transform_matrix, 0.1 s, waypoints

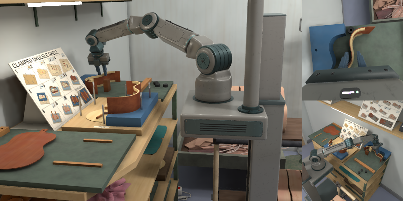R 677 -411 964, 0 -38 -92, -100 0 0, 25. Base. Camera 33 1357 1346, 20 -94 -28, -98 -20 -4
matrix: 0.000 -1.000 0.001 0.677 -0.924 0.000 -0.383 -0.411 0.383 -0.001 -0.924 0.964; gripper: 0.025
base: 0.000 0.000 0.000

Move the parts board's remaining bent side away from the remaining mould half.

matrix: 0.002 -1.000 -0.003 0.677 -0.926 -0.001 -0.377 -0.411 0.377 0.003 -0.926 0.957
base: 0.000 0.000 -0.001
